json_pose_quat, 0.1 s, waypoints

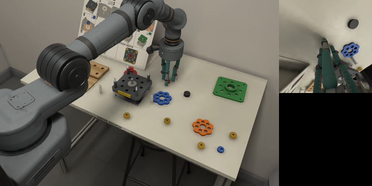R 698 -132 16, 0 0 -100, -32 -95 0, 36. Base. Camera -147 -461 781, 63 36 -69, 49 -87 0
{"arm": {"position": [0.698, -0.132, 0.016], "rotation": [0.002, -0.987, 0.160, 0.001], "gripper": 0.036}, "base": [0.000, 0.000, 0.000]}

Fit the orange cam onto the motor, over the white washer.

{"arm": {"rotation": [0.001, -0.988, 0.157, -0.002], "gripper": 0.016}}
